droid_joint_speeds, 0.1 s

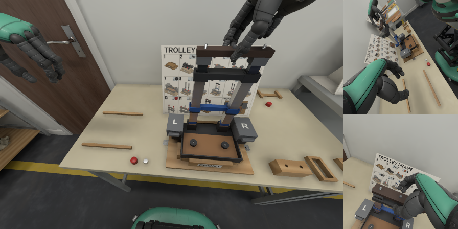R joints 138 57 -86 121 93 -79 76, 470 -99 1102, 2 32 -95, 100 -4 1, 41, tips 15 19 124, 23 75 126, 7 75 125, -10 40 62, -21 40 57. L joints 108 84 -63 102 130 -99 -49, 408 335 1061, 0 0 -100, -17 99 0, 38, tips 15 -20 125, 24 -73 125, 7 -74 126, -10 -40 66, -21 -39 60. Torso joints 159. Base. Head 5 35. Camera 190 8 1196, 66 7 -75, 9 -100 -2

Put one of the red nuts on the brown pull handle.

[0.01, -0.01, 0.01, -0.02, 0.01, -0.01, -0.01, 0.57, 0.000, 0.000, 0.000, 0.000, 0.000, 0.000, 0.000, 0.000, 0.000, 0.001, -0.003, 0.016, -0.001, -0.003, 0.011, 0.00, 0.00, 0.00, 0.00, 0.00, 0.00, 0.00, 0.60, 0.000, 0.000, 0.000, 0.000, 0.000, 0.000, 0.000, 0.000, 0.000, 0.000, 0.000, 0.000, 0.000, 0.000, 0.000, 0.000, 0.000, 0.000, 0.00, 0.00, 0.00]
